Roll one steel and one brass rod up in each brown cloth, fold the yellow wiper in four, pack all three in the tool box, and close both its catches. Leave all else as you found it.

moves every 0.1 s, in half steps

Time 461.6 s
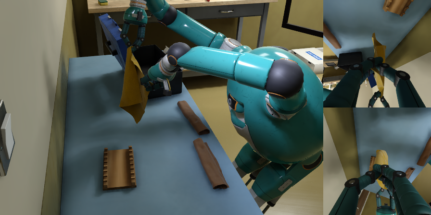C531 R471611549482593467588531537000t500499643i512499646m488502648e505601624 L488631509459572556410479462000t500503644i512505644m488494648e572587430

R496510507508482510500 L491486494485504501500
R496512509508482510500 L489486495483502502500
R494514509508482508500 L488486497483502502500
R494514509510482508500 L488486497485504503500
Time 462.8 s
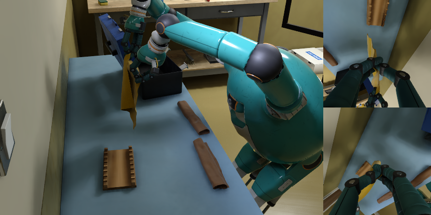C531 R468620555474593475556535575000t500500643i512499646m488502648e505604628 L479623507459586531409465478000t500503644i512505644m488494648e562581441

R496516507508484508500 L485488501485504503500e483496521
R497510503507488506500
hold
hold
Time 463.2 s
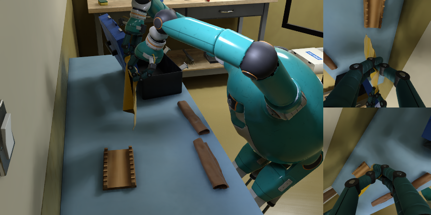C531 R467622555473594477550534580000t500500643i512499646m488502647e505605629 L478622507459587527409463481000t500503644i512505644m488494648e560581444

L500500500498500500500
hold
hold
hold
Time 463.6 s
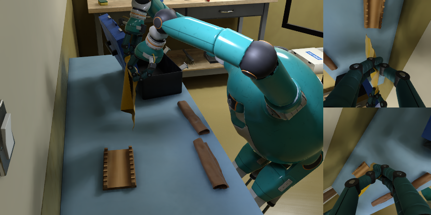C531 R467622555473594477550534580000t500500643i512499646m488502647e505605629 L478622507459587526409463481000t500503644i512505644m488494648e560580444

hold
hold
hold
hold
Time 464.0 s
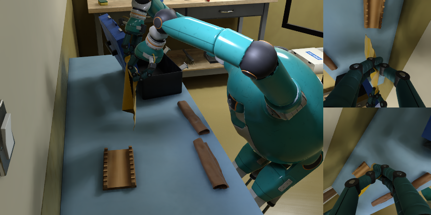C531 R468622555473594477550534580000t500500643i512499646m488502647e505605629 L478622507459587526409463481000t500503644i512505644m488494648e560580444

hold
hold
hold
hold
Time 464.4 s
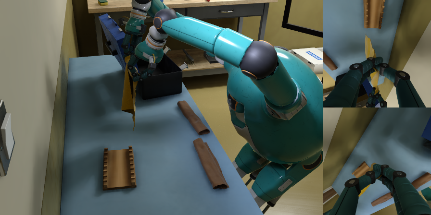C531 R468622555473594477550534580000t500500643i512499646m488502647e505605629 L478622507459587526409463481000t500503644i512505644m488494648e560580444

hold
hold
R500500500498504500500
R500500500496508499500 Le495508495
R500500500497514497500
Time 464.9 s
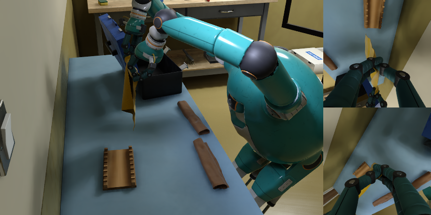C531 R468622555473593476552535578000t500500643i512499646m488502647e505605629 L478622507459587526409463481000t500503644i512505644m488494648e559581444

R500500500495520495500 Le493512492
R500500500492528492500 L500500498
R500500502490536492500 Le493510494
R500498502488544489500
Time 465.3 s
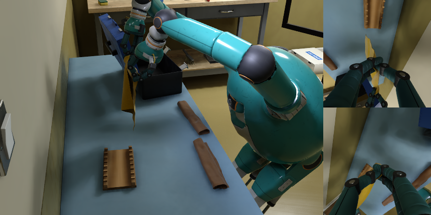C531 R468622555473593477568536564000t500500643i512499646m488502648e505605629 L478622507459587526409463481000t500503644i512505644m488494648e558583443

R500498500484550488500 Le493512494
R500500500483558486500
R500500500481564484500 L498500498e493512492
R500500500480570481500 Le493512492
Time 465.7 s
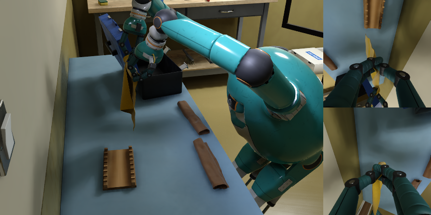C531 R468621555473593476591533525000t500499643i512499646m488502648e506604630 L478622507459587526409463481000t500503644i512505644m488494648e557585442

R500502500480574481500 L500500498
R500502500478578481500e505492503 L500502498e495510495
R500498500476584480500 L500500498e495512493
R500498500474588478500 Le495512493
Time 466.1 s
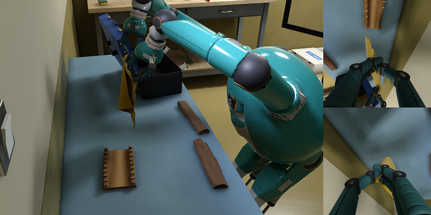C531 R468622555473593477594521474000t500500643i512499646m488502648e507603630 L478622507459587526409463481000t500503644i512505644m488494648e555587441

R500500500472592478500 L500500498
R500500500473594476500 L500500498e495510495
R500500500473596476500 L501500496e493512494
R498500500473598476500 Le495512495
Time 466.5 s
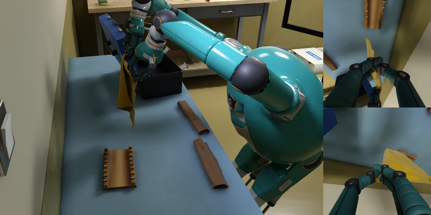C531 R468621555473593477550493414000t500499643i512499646m488502648e507602630 L478622506459587526409463481000t500503644i512505644m488494648e554589440

R500500502471600475500 L501500496
R499500504471602475500e507490506 L501500496
R499500504471602475500 Le499504496
R499500504473602476500 L501500494
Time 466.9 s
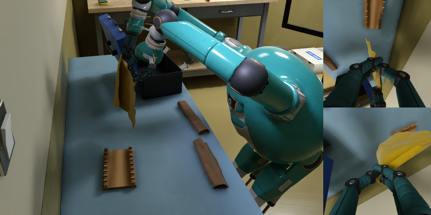C531 R468621555473593476477470408000t500500643i512499646m488503648e509600631 L478622506459587527409463481000t500503644i512505644m488494648e553590439

R497502505473598476500 L502500492
R496502507473598476500e507492506 L500500490
R497502505472596478500e509490506
R499500504474592478500
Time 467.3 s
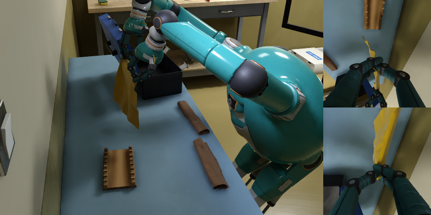C531 R468622555473593476419465453000t500500643i512499646m488504649e510598631 L478622505459587526409463481000t500503644i512505644m488494648e553591439

R499500504476588478500 L501498496
R497500503478582479500 L501498496
R497500503478578481500e507490504 L501500496
R500500502479572483500 L501500496
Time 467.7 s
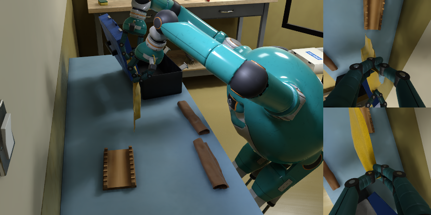C531 R467621555473593476404476515000t500499644i512498646m488503648e510597631 L478622505459587526409463481000t500503644i512505644m488494648e554591439

R502500502481566484500
R500500502483560484500
R498500500485554486500 L498502498
R498500500488546489500
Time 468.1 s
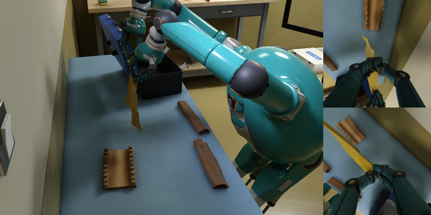C531 R467621555473593476419492558000t500499644i512498646m488503648e511596632 L478622505459587526409463481000t500503644i512505644m488494648e554591438

R500500502490540492500e506492501 L501500496
R500500502492534492500
R502500502493526492500
R500500500495516495500
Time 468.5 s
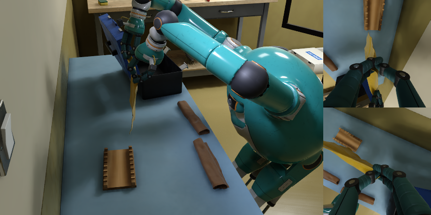C531 R468621555473593477436501577000t500499644i512498646m488503648e512595632 L478622504459587526409463481000t500503644i512505644m488494648e554591438

R500500502497510497500
R500502502
hold
hold
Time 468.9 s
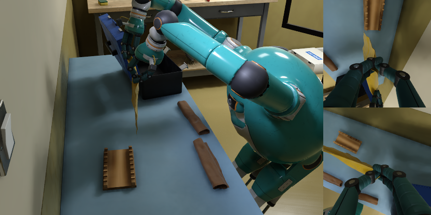C531 R467621555473593476440503580000t500499644i512498646m488503648e512595632 L478622504459587526409463481000t500503644i512505644m488494648e554591438

hold
hold
hold
hold
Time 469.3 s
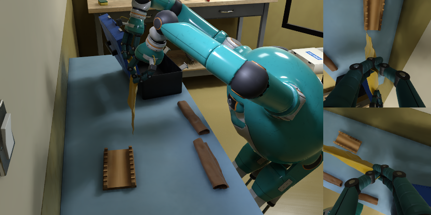C531 R467621555473593476440503580000t500499644i512498646m488503648e512595632 L478622504459587526409463481000t500503644i512505644m488494648e554591438

hold
hold
hold
hold
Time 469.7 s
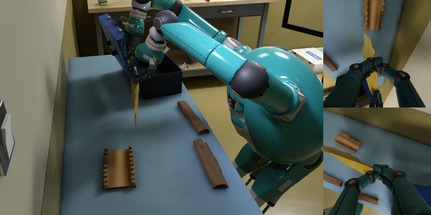C531 R467621555473593476440503580000t500499644i512498646m488503648e512595632 L478622504459587526409463481000t500503644i512505644m488494648e554591438

hold
hold
hold
hold
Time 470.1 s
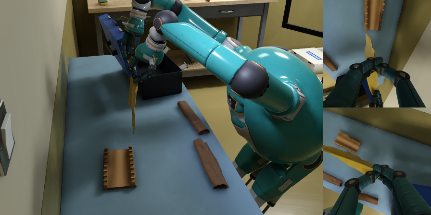C531 R467621555473593476440503580000t500499644i512498646m488503648e512595632 L478622504459587526409463481000t500503644i512505644m488494648e554591438

hold
hold
hold
hold
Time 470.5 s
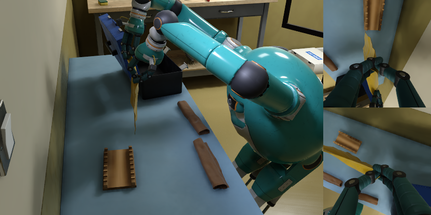C531 R467621555473593476440503580000t500499644i512498646m488503648e512595632 L478622504459587526409463481000t500503644i512505644m488494648e554591438

hold
hold
hold
hold
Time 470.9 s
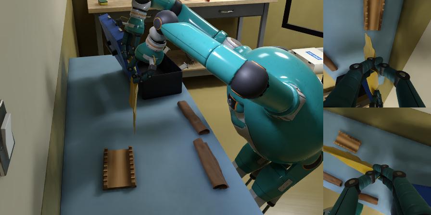C531 R467621555473593476440503580000t500499644i512498646m488503648e512595632 L478622504459587526409463481000t500503644i512505644m488494648e554591438

hold
hold
hold
R502500502 L502500500
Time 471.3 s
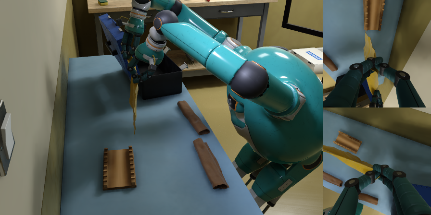C531 R467622555473593476440503580000t500499644i512498646m488503648e512595632 L478622504459587526409463481000t500503644i512505644m488494648e554591438

R505502505502500500500 L505500503
R508502508500502498500 L509502504500498498500
R510504508 L511504505499498496500
R512506509500502498500 L513504507499500496500
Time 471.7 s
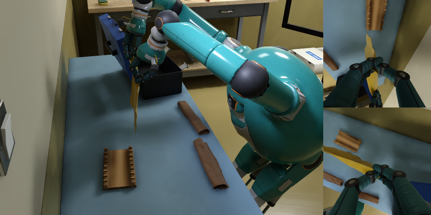C531 R469622556474594477441504581000t500499644i512498646m488503648e512595633 L480622505460588526409464480000t500503644i512505644m488494648e554591438

R516506512500504498500 L516506510499500496500
R519506514501504496500 L520506513499500494500
R523508515501504496500 L524508513497500493500
R525510518499504494500 L525508516497498493500e491506502
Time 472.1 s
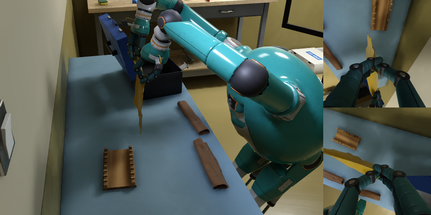C531 R473623559475594477444505583000t500499644i512498646m488503648e514596636 L484624508463590525407468481000t500503644i512505644m488494648e554590439

R527510518499506494500 L527510516498498491500e489508504
R528512521499506494500 L527510516498500491500
R530512521499506494500 L531510517498500491500
R530512521499504494500 L531510519498498491500
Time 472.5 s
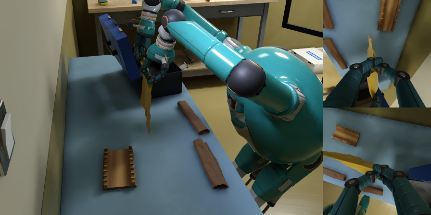C531 R480626563479595477449509586000t500499644i512498646m488503648e516597641 L490626512469592523406473480000t500503644i512505644m488494648e552591440

R529512519501504494500 L531512517498498491500
R529514517502502492500e514500519 L532514515500500492500
R532516515502500492500 L532514513502500492500
R532516515501500494500 L532514511502500492500
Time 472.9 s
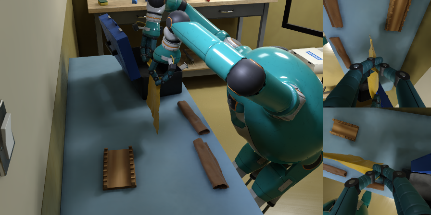C531 R486629566483596478451511587000t500499644i512498646m488503648e518598645 L497629515474594523404479480000t500503644i512505644m488494648e552591440

R532516515501500494500 L532516513502500492500
R532516515504498493500 L530516513501500494500
R532516515504498493500 L530516511501500494500
R528516512501498494500 L530516511501500494500
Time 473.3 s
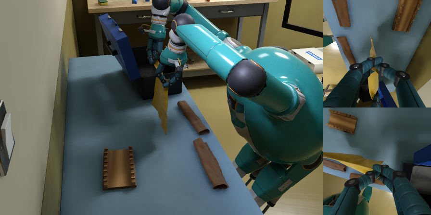C531 R492632569487597479452512587000t500499644i512498646m488503648e520599648 L503632517478595524404482479000t500503644i512505644m488494648e553591440

R524518511501498494500 L527518510501500494500
R512522509 L513520507501502494500
R501526504501500496500 L500524502
R489530502 L488528497
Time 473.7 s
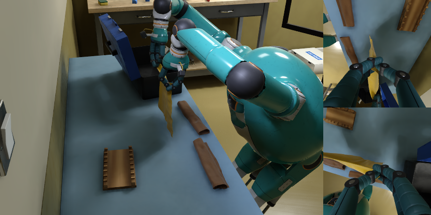C531 R495637570490597480452513587000t500499644i512498646m488503648e521601651 L505637519481595524403486480000t500503644i512505644m488494648e552592439

R482530498 L482530496
R476528497502498500500 L477528495e494506501
R472526496503498503500 L475526494
R472526496 L473524494500500502500
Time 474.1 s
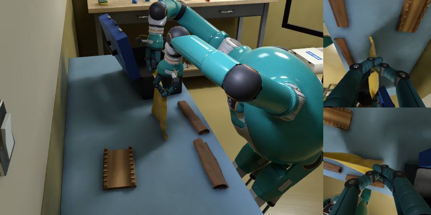C531 R490643569489598481452512587000t500499644i512498646m488503648e519602650 L501643518481595524403486480000t500503644i512505644m488494648e550594439

R472526496502500502500 L473524492
R472526496504500501500 L471522494
R470524496 L471524494
R471524494503500503500 L471524492
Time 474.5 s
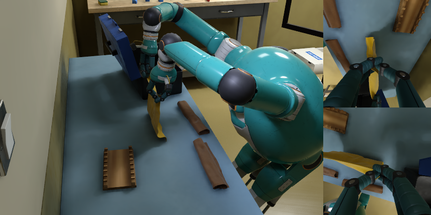C531 R485647568489598482452511587000t500499644i512498646m488503648e516604647 L495648517481595524403486480000t500503644i512505644m488494648e547597440

R470526496e492500490 L471524492500500502500
R472526496 L473524494
R470524496502498502500 L473524494
R470524496503498503500 L471524494500498502500
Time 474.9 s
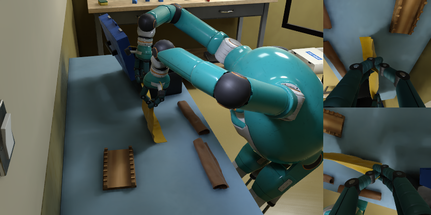C531 R479653567488598483452509587000t500499644i512498646m488503648e514605645 L489653516480595524403485480000t500503644i512505644m488494648e545600441

R472524496 L471524492
R472524496503500503500 L471522492500500502500
R472526496 L471524494
R472526496 L473522494
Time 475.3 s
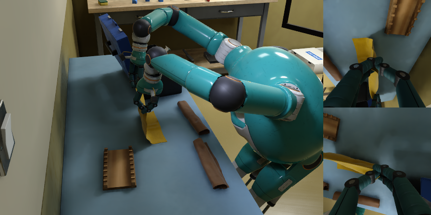C531 R472658565486598485453507588000t500499644i512498646m488503648e511607642 L483658514479595524403484480000t500503644i512505644m488494648e542603442

R474522496504500501500 L475522493
R476520497 L475520493500500502500
R478520497 L477518493
R480518498502498502500 L480516496
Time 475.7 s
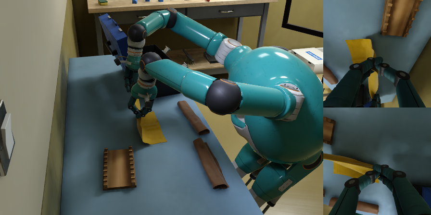C531 R468662564486598486453506588000t500499644i512498646m488503648e509608639 L478662513479595524403483480000t500503644i512505644m488494648e540606443

R482516498 L482514496
R484514500 L485512495
R485512501502500500500 L487510495
R488510499 L490508498500500502500
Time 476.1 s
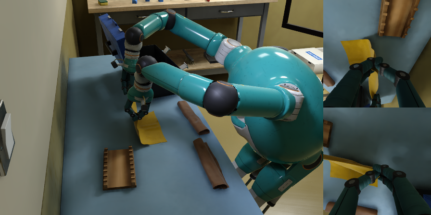C531 R464665564485598487453505588000t500499644i512498646m488503648e507610637 L475665513479595524403483480000t500503644i512505644m488494648e538608443

R492508500 L491508496
R494506501 L493506496
R496504501
L498500498
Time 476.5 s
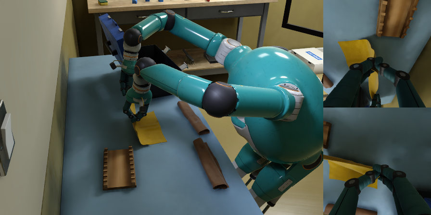C531 R463666563485598487453505588000t500499644i512498646m488503648e506610637 L473666512478595524404483480000t500503644i512505644m488494648e538608444

R498502502
hold
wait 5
R501504504502498502500 L502502500
R503508505 L504506501500500502500
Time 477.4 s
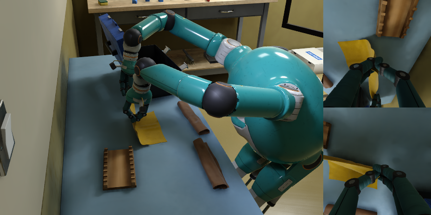C531 R463666563485598487453504588000t500499644i512498646m488503648e506610637 L473666512478595524404483480000t500503644i512505644m488494648e538608444

R505512505499500504500 L506510501499500504500
R507514506499500504500 L508514502499500504500
R513520507499498506500 L510518502499500506500
R515522507496498507500 L514520503498500508500e508494493
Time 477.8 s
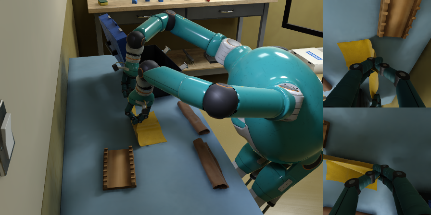C531 R464669564482597486452504588000t500499644i512498646m488503648e507611639 L475669513475594523404479480000t500503644i512505644m488494648e538609442

R516522510496498507500 L518522504498500508500
R518520510496498507500 L520520504498500508500
R521520509494498507500 L522520503498498508500
R523520509494498507500e519498527 L524518503498500510500
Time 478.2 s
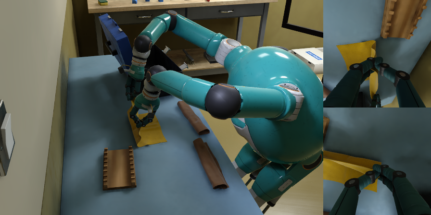C531 R468673565477596482452504587000t500499644i512498646m488503648e510613644 L479674514469593522406474480000t500503644i512505644m488494648e540608441

R523520509496498509500e517500524 L523518505498500510500
R523518509496498509500 L523518505498500508500
R523520509496498507500 L523518505498500508500
R523520509494498507500 L524518503498500508500
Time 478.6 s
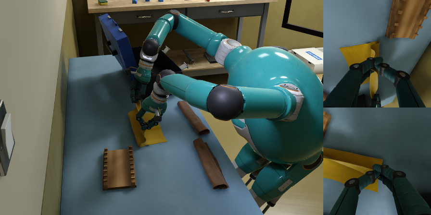C531 R473677566471593478451505587000t500499643i512498646m488503648e513613649 L484677516463591521408467481000t500503644i512505644m488494648e541608439

R523520509496498507500 L524520503498500508500
R523520509496498507500 L524520503498500508500
R523520507498498508500 L523520505498500508500
R525520507498498508500 L523518505498500508500e499498504
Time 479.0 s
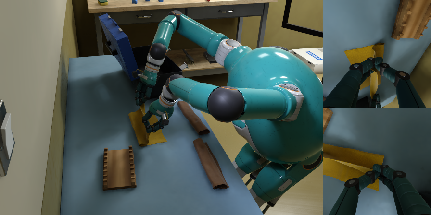C531 R477681568466591475450505586000t500499643i512498646m488503648e516615653 L488681517458589520410461481000t500503644i512505644m488494648e541609439

R525520509498500508500 L524518503498500508500
R523520509498500508500 L524518503498500508500
R523520507500498508500 L524520503496500507500
R523518507500498508500 L523520505498500508500
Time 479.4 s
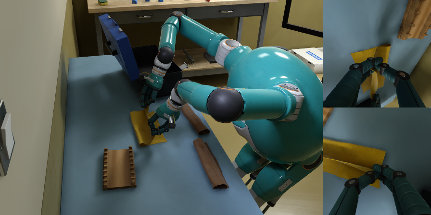C531 R482685569461588474449503586000t500499643i512498646m488503648e518617656 L493685518453586518412456482000t500503644i512505644m488494648e541610439

R521518507500500508500 L522518503498500508500
R517516506498500508500 L520516502499500506500
R515512505 L516512501499500504500
R511510505501498504500 L512510501499498504500
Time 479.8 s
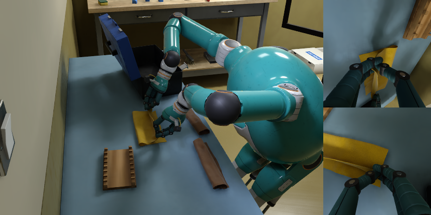C531 R486688570457586473449502586000t500499643i512498646m488503648e519618657 L497688519449584518414452482000t500502644i512505644m488494648e540612439

R507508504501500504500 L508508500
R505506503 L506506499500500502500
Le501492504
hold
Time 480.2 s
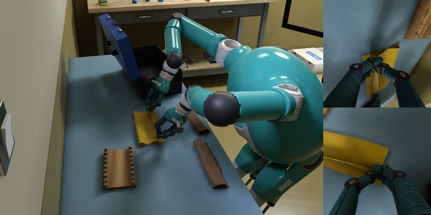C531 R487689570455585473450501586000t500499643i512498646m488503648e519619657 L498689519447583518415450482000t500502644i512505644m488494648e539612440

L502500500
hold
hold
R503502505500498498500 L504502499499500496500
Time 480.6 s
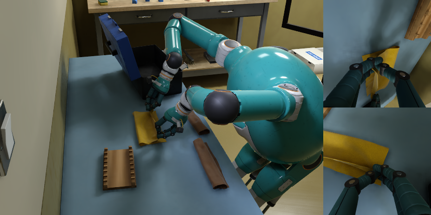C531 R487689570455585473450501586000t500499643i512498646m488503648e519619657 L498689519448583517415450482000t500502644i512505644m488494648e539612440

R507504506501498494500 L508504502499500494500
R507506506504500493500 L508504502501500494500
R505504503503500495500 L506504501501500494500
R503502503 L504502499501500496500
